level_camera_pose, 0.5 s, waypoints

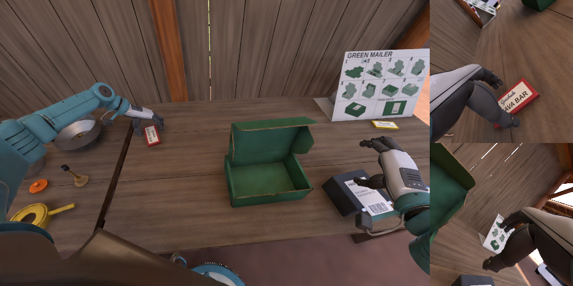R 376 354 233, 17 74 65, 19 -67 72, 78, tips 15 0 124, 21 93 125, 4 94 125. L -281 517 505, 0 100 -1, -91 0 -41, 79, tips 15 0 125, 21 -94 126, 4 -94 125. Base. Head 20 50. Camera 1334, 0 77 64, 100 0 0
R594588308517574565519433572078t500500500i500500500m500500500 L430629376500600499409500459079t500500500i500500500m500500500 B500500500 E500500

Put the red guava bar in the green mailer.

L430635376500600500409500459077t500499499i500501499m500503500
